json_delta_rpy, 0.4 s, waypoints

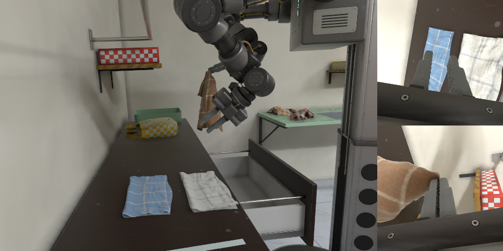R 443 4 1161, 84 45 -31, 29 11 95, 2. L 416 279 989, 77 -5 -63, -62 -25 -74, 24. Base. Camera 254 1085 1162, 26 -94 -20, -97 -26 -4

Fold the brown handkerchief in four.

{"right": {"position": {"x": 0.0, "y": 0.1, "z": -0.6}, "rotation": {"roll": 0.0, "pitch": 0.0, "yaw": -0.1}, "grip": 0.03}, "left": {"position": {"x": 0.0, "y": 0.1, "z": 0.1}}}
